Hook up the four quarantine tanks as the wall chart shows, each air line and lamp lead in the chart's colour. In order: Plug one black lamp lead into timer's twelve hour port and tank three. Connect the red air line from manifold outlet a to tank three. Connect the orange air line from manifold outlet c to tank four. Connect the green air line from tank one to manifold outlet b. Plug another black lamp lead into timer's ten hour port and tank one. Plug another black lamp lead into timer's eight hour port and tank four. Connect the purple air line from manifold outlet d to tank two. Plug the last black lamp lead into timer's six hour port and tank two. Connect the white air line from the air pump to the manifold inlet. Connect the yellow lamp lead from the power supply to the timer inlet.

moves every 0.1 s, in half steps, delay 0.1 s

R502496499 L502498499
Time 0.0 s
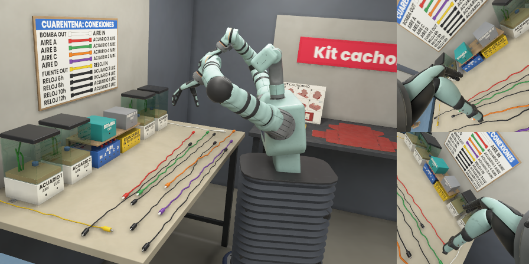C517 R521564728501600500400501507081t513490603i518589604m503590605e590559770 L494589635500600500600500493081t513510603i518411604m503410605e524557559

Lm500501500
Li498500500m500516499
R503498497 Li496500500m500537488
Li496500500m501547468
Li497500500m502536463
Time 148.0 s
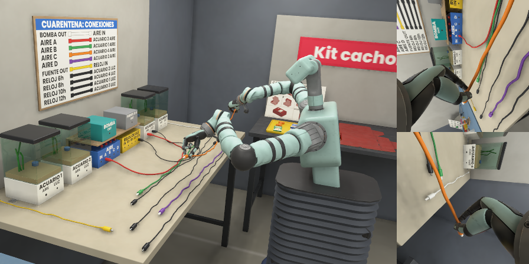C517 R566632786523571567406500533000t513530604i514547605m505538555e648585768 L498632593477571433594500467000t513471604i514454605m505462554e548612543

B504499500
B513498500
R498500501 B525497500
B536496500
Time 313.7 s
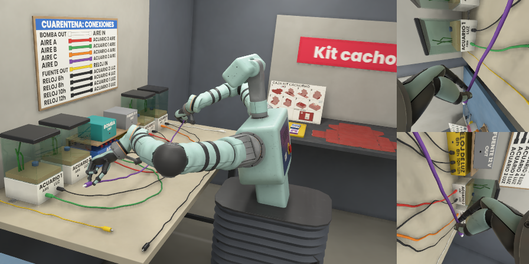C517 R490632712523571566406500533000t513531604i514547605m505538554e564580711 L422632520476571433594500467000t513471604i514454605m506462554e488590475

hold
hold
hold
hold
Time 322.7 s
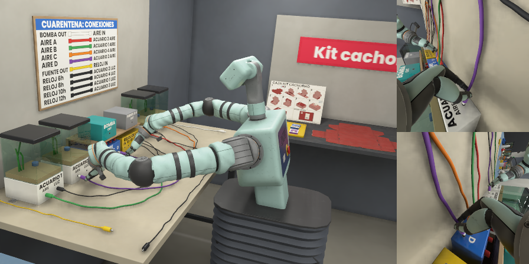C517 R426663664440575530475518405000t513532605i514548606m506538554e524605693 L400662587434574512464483408000t513470605i514454606m506462554e467615508

R497492497499506496500 L497492503497496495500
R495490495499514489500t500508497i501491497 L499490504495492488500e491484527
R496490493497516487500t500510497i501490496 L498490506495490486500
R496490493497516489500t500511496i501488495m500500499 L498490506495490488500t500492498m500500501
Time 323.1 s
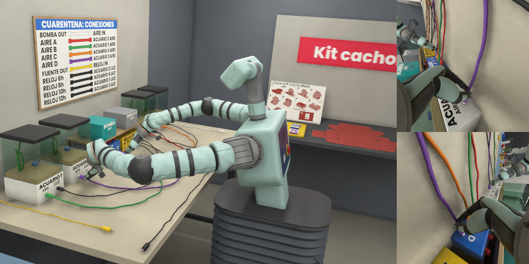C517 R425662663446578533469518407000t513532605i514547606m506538554e521602690 L399661588438578507467483407000t513470605i514454606m506462554e466612512

R493490494497514489500t501512496i502487495e478490475 L497494505496494493500
R493492496497514489500t501513495i503486494e478490473 L495496503t500491497i501509497m500501500
R494494500498510491500t501514495i503485494 Lt500489496i501511496m500500499
R494494500 Lt500488496i502512496
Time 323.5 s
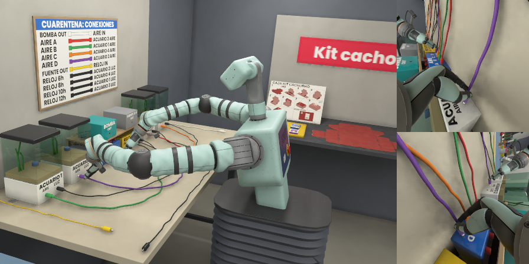C517 R425661662457583535462519410000t514532604i515547606m506538553e518599686 L398660589442581503470482406000t514469605i514453606m506463554e465611515

Lt500487496i502514495
Lt501486495i503515494m500500499
R497498503499500502500
Lt500485495
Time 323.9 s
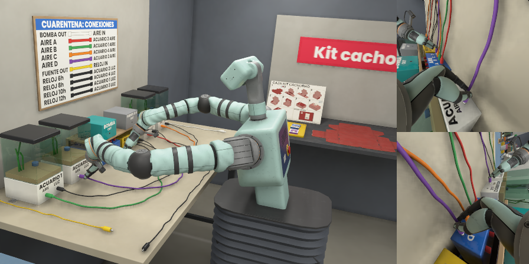C517 R424660662458583536461519410000t515532604i516547606m506538553e518600686 L398660589442581503470482406000t514470605i515454606m506462553e465611515

R499498502
hold
hold
R499498502t500515494i501484493 Lt499484494i499515493
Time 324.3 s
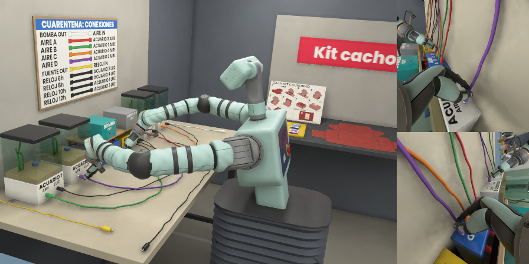C517 R424661662457583535461519410000t514532604i516547606m506538553e518600686 L398660589442581503470482406000t516469605i518454606m506462553e465611515

R495498503 L501496502
R492496506 L499496504t498486495i496513494
R492496506 L495498503t497487496i492510496
R492498506 L491498504t499486495i495512495
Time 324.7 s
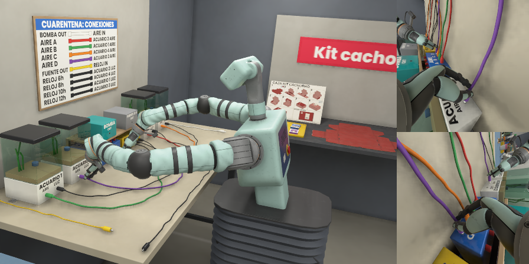C517 R423660663458583535461518410000t517532604i520547606m506538553e517601685 L398660589442581503470482406000t514469605i517454606m506462553e465611516

R490500508 L488500505t501485495i502515494
R488500507 L487500503t501484494i503516494
R486500507 L487500503i501516493
R484500506 L485500502
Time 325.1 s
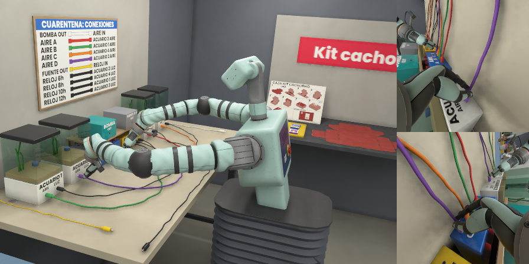C517 R422660663458583535461518410000t518532604i521547606m506538553e516602684 L397660590442581503470482406000t515469605i515455606m506462553e465612518

R483502508 L482502504
R486504507 L484502504
R487502509 L484500506
R485502508 L482502506
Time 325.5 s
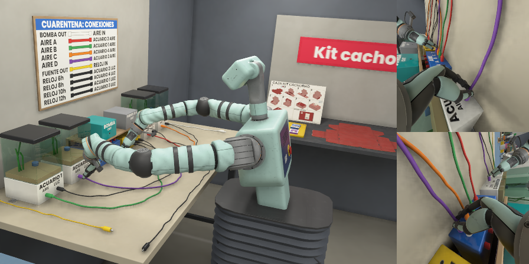C517 R421660663458583535461519410000t518532604i521547606m506538553e515603682 L396660590442581503470482406000t518469605i519455606m506462553e464612520

L484504506
L486502505
hold
hold
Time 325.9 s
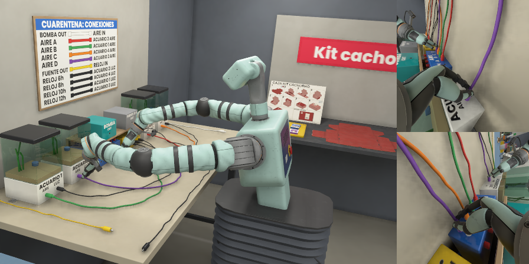C517 R421660663458583535461518410000t518532604i521547606m506538553e515603682 L395660590442581503470482406000t518469605i519455606m506462553e464612521

R495504505 L494504500
R501504502t496510496i495488495m500500502 L501504498t496489496i497511495m500500502
R506502500t496500499i494498498m500499506 L507504496t495499498i496501498m500501506
R511500499t496493500i495506499m500500507 L512500495t496505500i496493500
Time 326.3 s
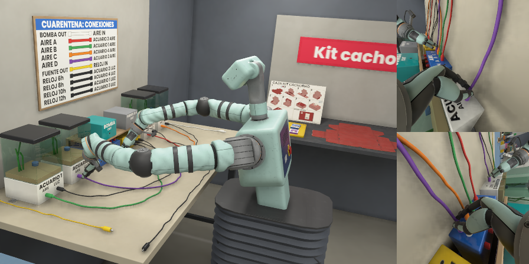C517 R422660663458583535461518410000t516532604i518547606m506538554e516602684 L395660590442581503470482406000t516470605i516454606m506463554e464612518

R513490499t497492501i497507500 L514490495t498506500i498491500m500500505
R516476500t498493500i498508500m500500504 L515476492t499506500i498491500m499500505
R528458505500502500500t499497500i498504500 L522458481502496501500i499496500
R540450515498506499500i499501500e524460525 L527448468502490499500t499501500m500500502
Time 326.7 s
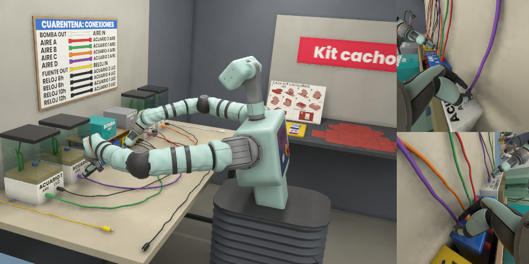C517 R424658664458583536461519410009t512524604i513555605m506537561e520597688 L397658589441581503470482406009t513475604i513445605m505463561e465609512

R553454527496516499500 L528452456501480496500
R561462537495528497500i500499500 L525464447502470494500t500499500
R560472545495534497500 L522474442504466493500
R558480547494534498500 L522482442504466493500e520468456
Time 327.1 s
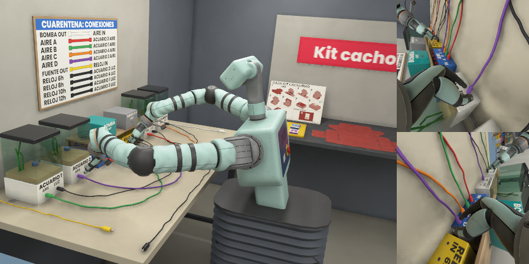C517 R435649670464584539447516417010t512524604i513555605m506537562e530585696 L403649578444582494487484402009t512476604i513445606m505463562e469601500

R558484547494534498500 L520486441504466493500
R558488547494536498500 L520486439503466495500
R557492548494536498500 L520490439503466495500
R557492548494534500500 L517492438505464495500
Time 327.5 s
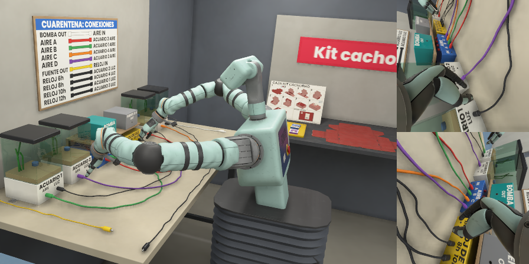C517 R448646681475586544427513433010t512524604i513555605m506537562e541579702 L407646564450585483512488402009t513476604i513445606m506463562e475595490

R557494548494534500500 L517494438505464495500
R557496550494534500500 L518494439505466495500
R557496550494534500500 L518496439505466495500
R557498548494536500500e544494514 L518498439505464497500
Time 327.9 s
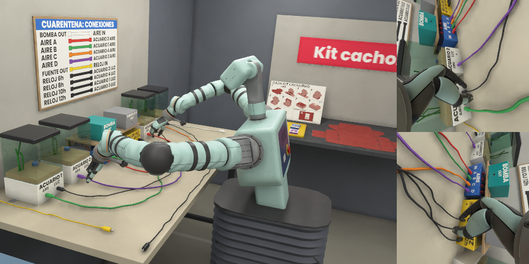C517 R461646692486588545412509454010t512524604i513555605m506537562e554577707 L411645550459588475538491408009t513476604i513445606m506463562e482592481

R555500548496536501500e541494511 L517500438505464497500
R555500550495534503500 L517500436505466497500
R557500550495534503500 L517500436507466498500
R557502548495534503500 L518502439507464498500
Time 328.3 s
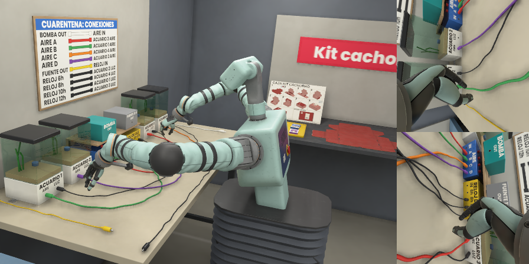C517 R473646703496590543403506478010t512524604i513555605m506537562e565577710 L415646536468590469561494421009t513476604i513445606m506463562e489589474

R555504548495534503500 L516504440506464500500
R554506547497534503500 L516506440506466500500
R548506544497532503500 L515506444504470499500
R545506539498528501500 L513506450504472499500
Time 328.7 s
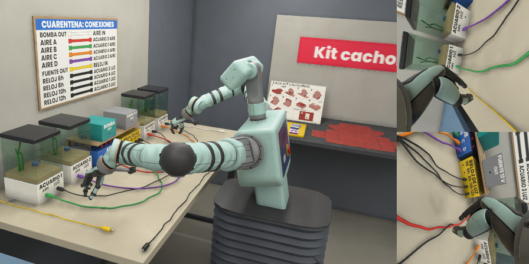C517 R486648714504592540400502504010t512524604i513555605m506537562e575579712 L418648522477592467580498440009t513476604i513445606m506463562e496587470

R539506533498524501500 L514506456504476501500
R532506527499520504500 L512504464504480501500
R527504524499516502500 L508504471502484501500
R520502518500512500500 L506502477502488501500
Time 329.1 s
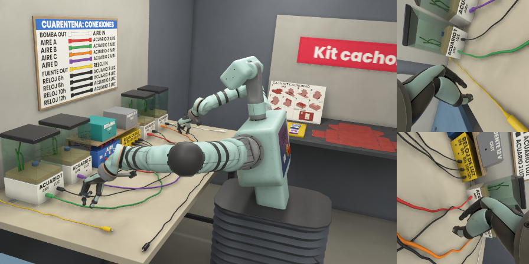C517 R494650720509592537402500522010t512524604i513555605m506537562e581580712 L421650513483593466589500455009t513476604i513445606m506463562e500586467

R513500512500508500500 L506500485502490501500
R509500506499504502500 L505500491
R506498502
hold
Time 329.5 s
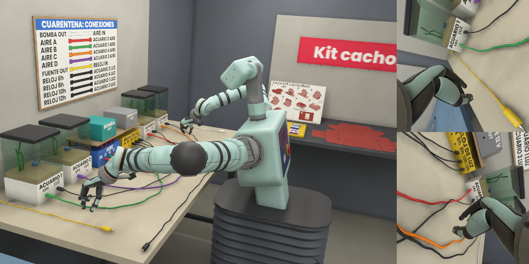C517 R496650723510593536404500527010t512524604i513555605m506537562e583581712 L422650510485593466592500460009t513476604i513445606m506463562e501585467

hold
hold
B497500500
R502498501 B487500500
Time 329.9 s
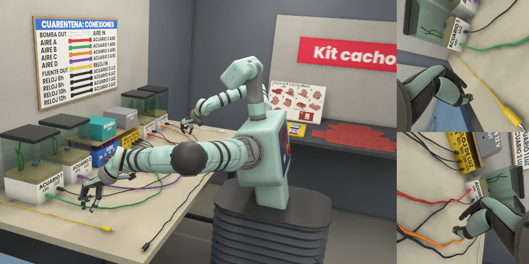C517 R496651723510593536404500527010t512524604i513555605m506537562e583581712 L422650510485593466592500460009t513476604i513445606m506463562e501585467

B474501500
B462501500
B451501500
B444502500
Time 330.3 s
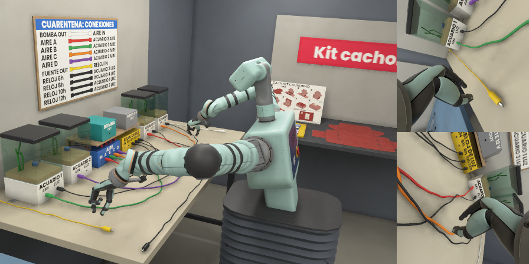C517 R512650717510593536404500526010t512524604i513555605m506537562e599581706 L437650504485593466592500460009t513476604i513445606m506463562e517585461

B441502500
B440501501
B443501501
B450502500
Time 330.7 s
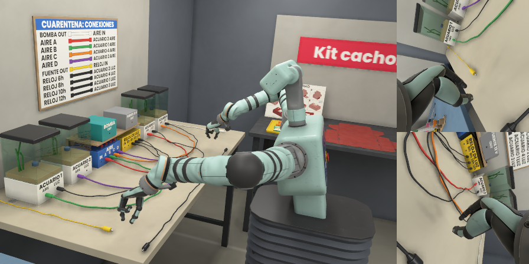C517 R536650707510593536404500526010t512524604i513555605m506537562e622581697 L462650494485593466592500460009t513476604i513445606m506463562e540585451

B459501500
B470501500
B484501500
hold
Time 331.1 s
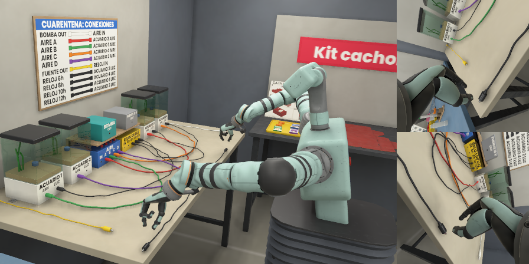C517 R549650702509593537404499526010t512524604i513555605m506537562e634581692 L475650489484593466592501460009t513476604i513445606m506463562e552585447

hold
hold
hold
hold
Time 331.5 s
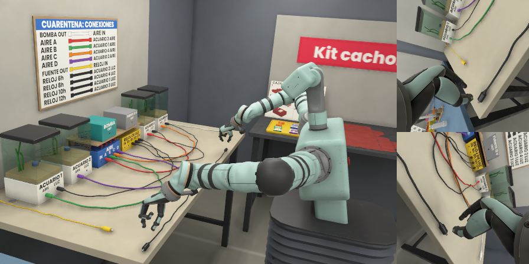C517 R548651703510593536404500526010t512524604i513555605m506537562e634581692 L473651490485593466592500460009t513476604i513445606m506463562e553585446

hold
hold
hold
hold
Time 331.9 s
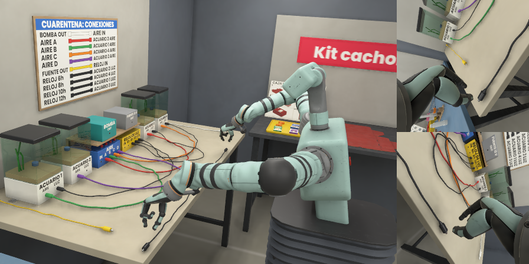C517 R548650702510593536404500526010t512524604i513555605m506537562e634581692 L474650490485593466592500460009t513476604i513445606m506463562e553585446

hold
hold
hold
hold
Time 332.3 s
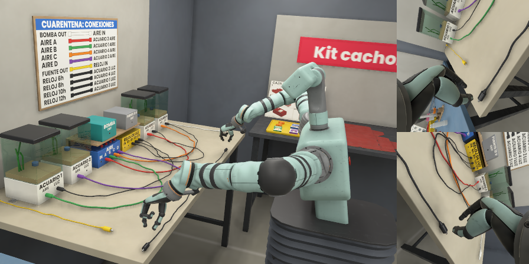C517 R548650702510593536404500526010t512524604i513555605m506537562e634581692 L474650490485593466592500460009t513476604i513445606m506463562e553585446

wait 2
R502500499502500499500 L502500501498500501500
R502504499507500498500 L502504501493500502500
R501512498513500497500 L502512501488500505500
R501516498518500496500 L502516501483500508500
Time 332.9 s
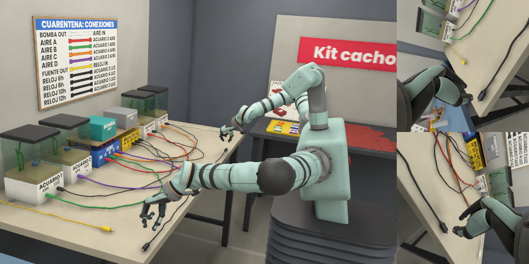C517 R548651702511591540404500526010t512524604i513555605m506537562e632581692 L474651490484591463592500460009t513476604i513445606m506463562e551586447

R501518498520500495500 L502518501481498509500
R501520496520500495500 L501520502481498509500
R501520496518502494500 L502518501481500507500
R501518498518502494500 L502516501482500506500
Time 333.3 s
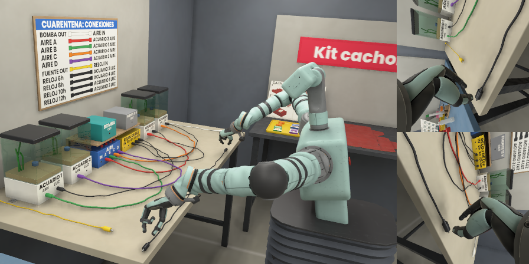C517 R548656703514584553404500527010t512524604i513555605m506537562e626582693 L473656490478584450592500461009t513476604i513445606m506463562e547590449

R502516499516500496500 L501516502484498506500
R502512499513500497500 L502514501486498507500
R502512499513500497500 L502512501488500507500
R501512498511500497500 L502510501490500506500
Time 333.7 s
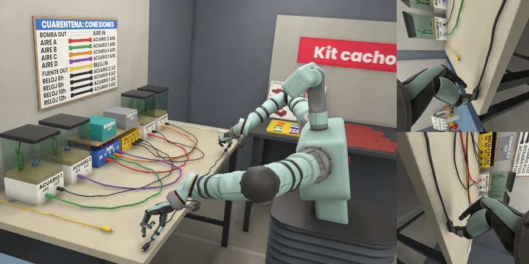C517 R548660703517577562404500527010t512524604i513555605m506537562e621584693 L473660489475576440592500461009t513476604i513445606m506463562e544594451

R501514498507500498500 L502514501493500502500
R502518499504500499500 L502518501
R502516499 L502516501
R502512501t500502500i500498500 L502512499t500498500i500503500
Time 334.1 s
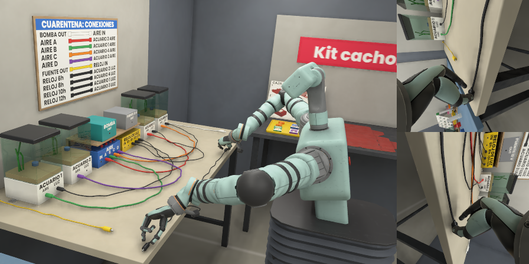C517 R548664702518573566404500527010t512524604i513555605m506537562e617587693 L473664490474573437592500461009t513476604i513445606m506463562e542596452

R502506501 L502506499i500504499
R502502499t501506499i501494499m500500499 L502502501t501493499i501508498m500500498
R502500499t501500500i500500501m500500501 L502500501t500499500i500501500m499500500
Rt501504499i501496499m499500500 Lt500497499i500503499m500500499
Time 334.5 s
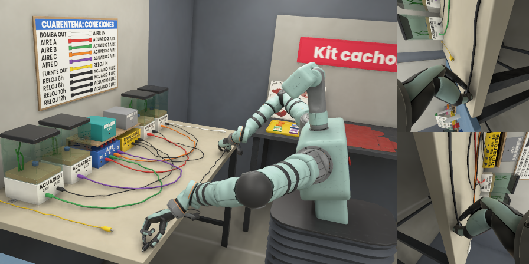C517 R548665703518573566404500527005t512527604i513552605m506537561e617587693 L473665490474573437592500461003t513472604i514451604m505463561e542597452

Rt501507498i501493498m500500497 Lt501496499i501504499m500500497
Rt501509498i502491497m500500497 Lt500498500i500502500m500500497
Ri501493498m500500497 Lm500500497
Rm500500497 Lt500499500i500502500m500500498
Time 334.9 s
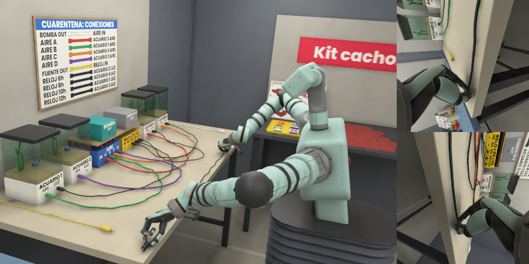C517 R548665703518573566404500527000t513532603i514548604m505537559e616587693 L473665490474573437592500461000t513470604i514452604m505463559e542597452

Lt501497499m500500498
Ri501494498m500500497 Lt501496499i501503499m500500498
Rt500505498 Lt501496498i501504498m500500497
Rm500500498 Lt501495498i501506498
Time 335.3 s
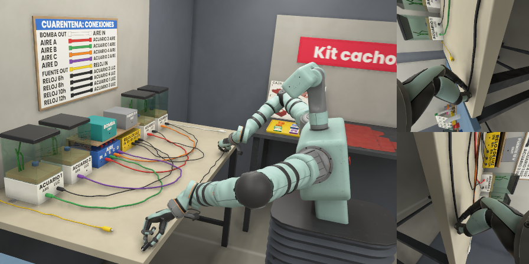C517 R548666703518573566404500527000t513532603i514548604m505537556e616587693 L473665490474573437592500461000t513469604i514452605m505463556e541597452

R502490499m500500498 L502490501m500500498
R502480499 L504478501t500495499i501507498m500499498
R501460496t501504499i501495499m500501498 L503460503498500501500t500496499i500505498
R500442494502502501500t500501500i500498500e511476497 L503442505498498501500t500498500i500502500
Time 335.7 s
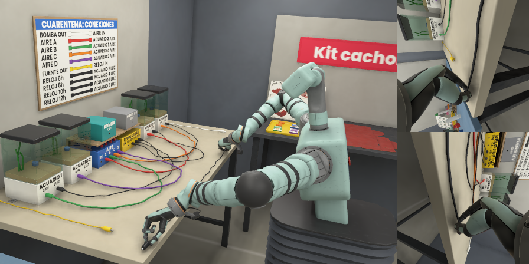C517 R548663702518573566404500527000t513532603i514547604m505537554e619586693 L473663490474573437592500461000t513469603i514454604m505462554e542595452

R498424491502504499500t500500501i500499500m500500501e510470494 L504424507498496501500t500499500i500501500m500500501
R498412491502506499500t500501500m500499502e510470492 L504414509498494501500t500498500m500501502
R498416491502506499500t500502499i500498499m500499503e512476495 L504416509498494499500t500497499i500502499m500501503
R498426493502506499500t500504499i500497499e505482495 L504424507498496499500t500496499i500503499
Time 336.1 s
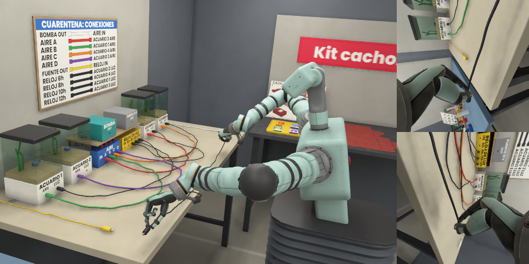C517 R547646700521572566405500530000t513531604i514548605m505537555e622579692 L474646492475572435593500464000t513469604i514453605m505463554e544590451

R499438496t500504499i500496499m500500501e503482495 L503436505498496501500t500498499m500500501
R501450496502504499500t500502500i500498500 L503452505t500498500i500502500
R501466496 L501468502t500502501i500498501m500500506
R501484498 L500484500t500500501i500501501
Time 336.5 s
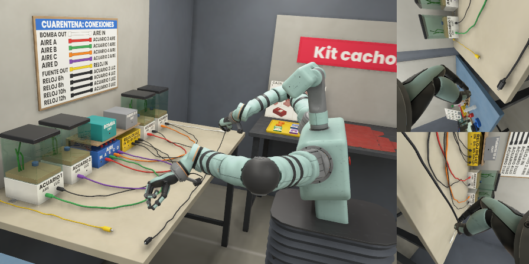C517 R547634699523571566405500533000t513531604i513548605m505537556e624576691 L474634493476571434594500466000t513467603i514456604m505463556e545587451

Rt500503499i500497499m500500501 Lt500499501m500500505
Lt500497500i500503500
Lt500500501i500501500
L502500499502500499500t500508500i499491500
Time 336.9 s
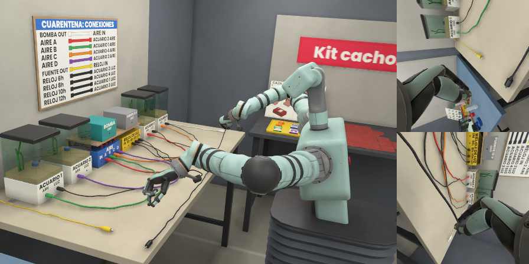C517 R547633699524571566406501533000t513531604i513548605m506537557e624576691 L474633493476571434594500466000t513467604i514456605m505463562e545587451

L502506499507502498500t500509500i499490500
L502518499513502497500
L503532497520504493500
L503540495523504490500
